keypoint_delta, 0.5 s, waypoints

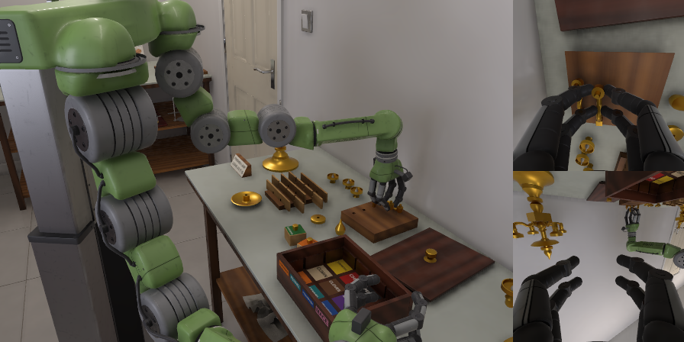R 209 491 560, 62 0 78, -78 0 62, 54, tips 18 -35 146, 18 35 147, -18 35 147, -18 -34 147. L 375 645 1156, 12 99 7, -88 13 -46, 12, tips 19 14 146, 18 -14 146, -18 -8 146, -18 11 146. Base. Camera 1495, -1 42 91, 100 2 0

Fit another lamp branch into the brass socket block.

R500500500503500496496500502t500500500i500500500m500501500r500500500 L453421569512499505491502495t500483492i500526487m500523486r500474486 B500500500
